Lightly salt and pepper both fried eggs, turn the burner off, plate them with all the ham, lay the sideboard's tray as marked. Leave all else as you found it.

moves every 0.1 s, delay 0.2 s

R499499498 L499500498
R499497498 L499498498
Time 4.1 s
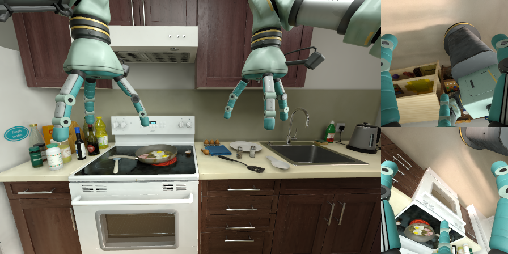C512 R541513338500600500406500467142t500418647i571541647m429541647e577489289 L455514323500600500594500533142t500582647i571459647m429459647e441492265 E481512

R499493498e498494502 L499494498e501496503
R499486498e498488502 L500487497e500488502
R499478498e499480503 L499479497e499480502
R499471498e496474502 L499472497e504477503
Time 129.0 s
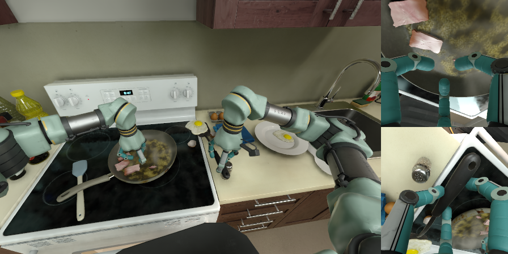C541 R532612333492600494402491482044t500492645i533524647m468524648e599571322 L447629349500600500523500597034t500525633i521488633m478487632e399558295 E485540

R576508491500524500500 L515535497501486499500e515533503
R575510491500524499500 L505531498
R575511491500524499500 L500525499
R576511491500524499500 L499515499
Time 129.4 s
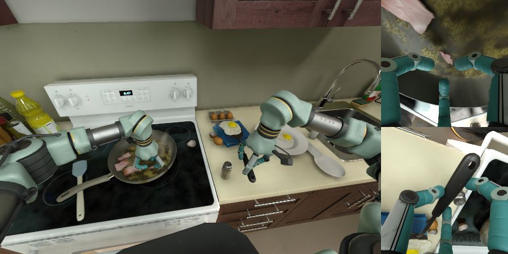C541 R558614331491599496401491510044t500492645i533524647m468524648e621568303 L456640348500600500494500600034t500525633i521488633m478487632e407569298 E485540

R575511491500524499500 L499509499
R569511493497522501500
R560510496493519503500
R545506501488513506500
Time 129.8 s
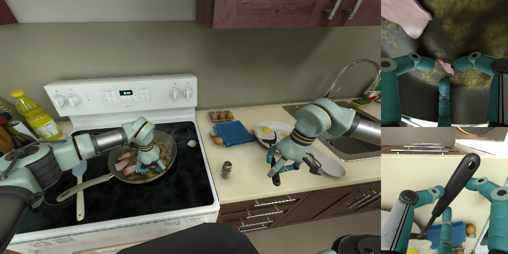C541 R583618329490599497408492537044t500492645i533524647m468524648e636558281 L457646348500600501493499600034t500525633i521488633m478487632e408574298 E485540

R531499504483508508500
R516487504480504510500
R506476502479502510500
R499469497481500510500
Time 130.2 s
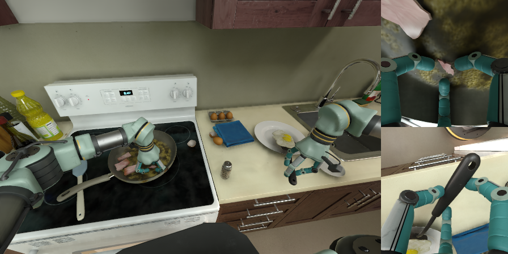C540 R598621329482597484415493552044t500492645i533524647m468524648e638552274 L456646348500600501493499600034t500525633i521488632m478487632e408574298 E485540

R495467492483500509500
R491471485487500508500 Lm500501500
R487478478489500506500
R484483471495500503500
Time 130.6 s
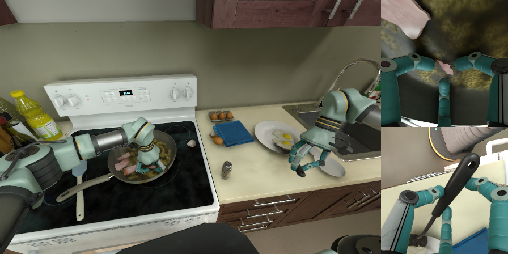C541 R599612328472589465416495554044t500492645i533524647m468524648e635558281 L456646348500600501493499600034t500525633i521488632m479487632e408574298 E485540

R482484466500500500500
R481480466508500496500
R482475468512500493500
R485475475513500493500
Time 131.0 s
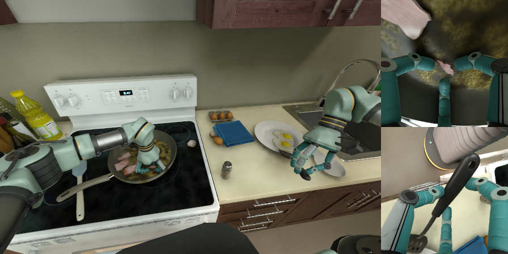C541 R593605319468585458416495554044t500492645i533524647m468524648e637555278 L456646348500600501493499600033t500525633i521488632m479488632e408574298 E485540

R490480482511500494500
R494488490
hold
R499497498
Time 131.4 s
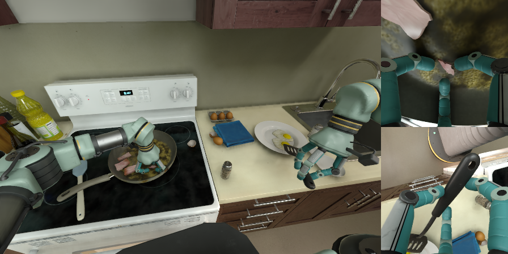C540 R589598312475592471416494554044t500492645i533524647m468524648e639547269 L457646348500600501493499600033t500525633i521488632m479488632e408574298 E485540

hold
hold
hold
hold
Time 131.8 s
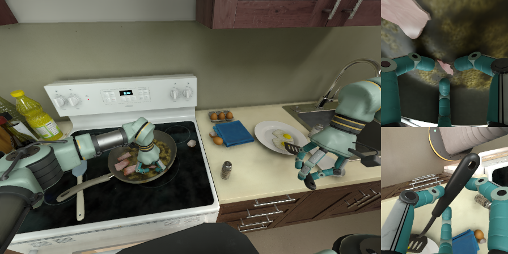C540 R589598311476593472416494554044t500492645i533524647m468524648e639546267 L457646348500600501493499600033t500525633i521488632m479488632e408574298 E485540

hold
R498499498 L499498498
hold
hold
R498498498
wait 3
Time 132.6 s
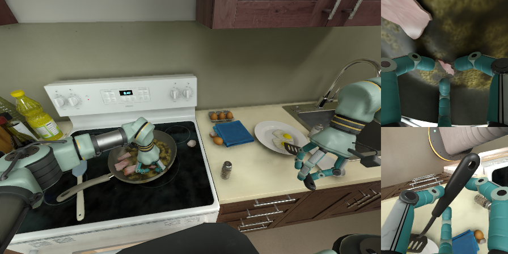C540 R589598311476593472416494554044t500492645i533524647m468524648e640546267 L456646348500600501493499600033t500525633i521488632m479488632e408574298 E485540

R505496496501498499500
R509493493502494499500
R510490492503486499500
R504490495504479499500 L499499498
R488492504505472499500
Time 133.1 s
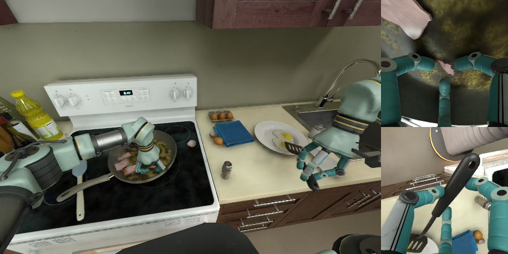C541 R590597310477593472414494550044t500492645i533524647m468524648e640545266 L456646348500600501493499600033t500525633i521488632m479488632e408574298 E485540

R469496515505467499500
R450501525505464499500e473557581
R436504532505463500500e459554591
R431504535505463500500e448531590
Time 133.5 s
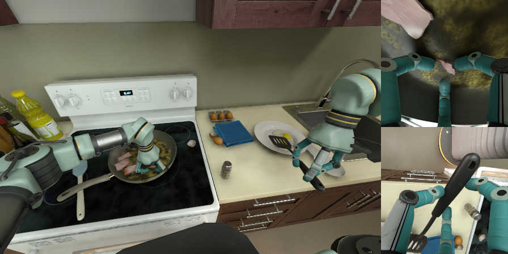C540 R586595313488595471402493520044t500492645i533524647m468524648e638549273 L456646348500600501493499600033t500525633i521488632m479488632e408574298 E485540

R433502536504461499500e444506582
R442500537503460499500e447486568 Lm500499500
R451500538502458499500e449473557
R459499540501458499500e451465546 Le503501501
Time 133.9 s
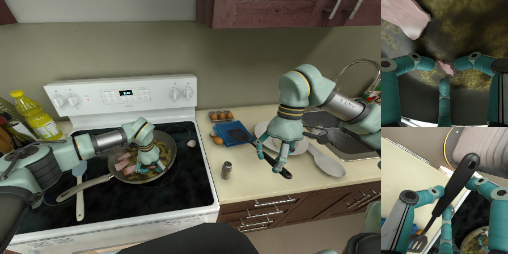C541 R565597324500596472403493476044t500492645i533524647m468524648e623562301 L456646348500600501493499600033t500525633i521488632m479488632e408574297 E485540

R464498541500457499500e451464540
R467498541500456498500
R468498541499456498500
R470498537499459498500
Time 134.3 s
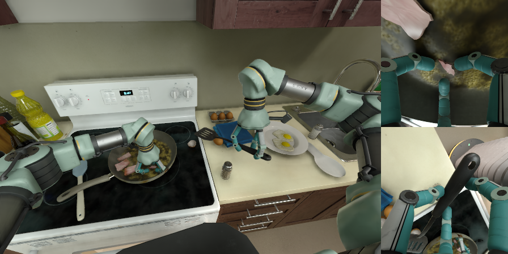C541 R552597338515596476426494433044t500492645i533524647m468524648e607552319 L457646348500600501493499600034t500525633i521488632m479487632e408574298 E485540

R473498533499464499500
R480498524500472500500
R486498516500481500500
R493498508501489500500
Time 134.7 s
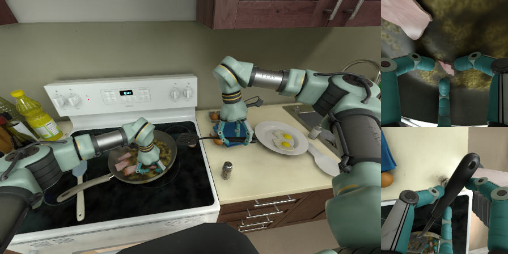C541 R543597350525595483460494409044t500492645i533524647m468524648e591543328 L457646348500600501493499600034t500525633i521488632m479487632e408574297 E485540

hold
hold
hold
Lt500496500i497502500m503502500
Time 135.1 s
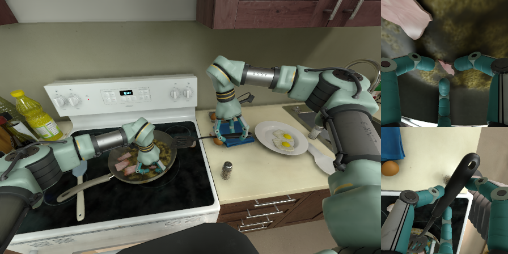C541 R540597355528595488476494403044t500492645i533524647m468524648e586541329 L457646348500600501493499600034t500525633i521488632m479487632e408574297 E485540

R499498498 Lt500495500i496502500m504503500
Li496502500
Lt500496500i496502500m504503500
Lt500497500i496502500m504502500
Lt500497500i496502500m504502500
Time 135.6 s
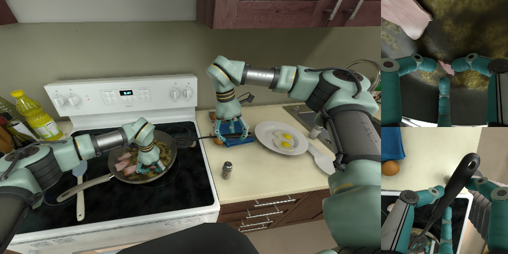C541 R540597355528595488477495403044t500492645i533524647m468524648e586541329 L457646348500600501493499600026t500520633i518489632m482489632e408574297 E485540

Lt500496500i496503500m504502500
Lt500496500i496503500m504502500
Lt500496500i496503500m504502500
Lt500496500i496502500m504503500
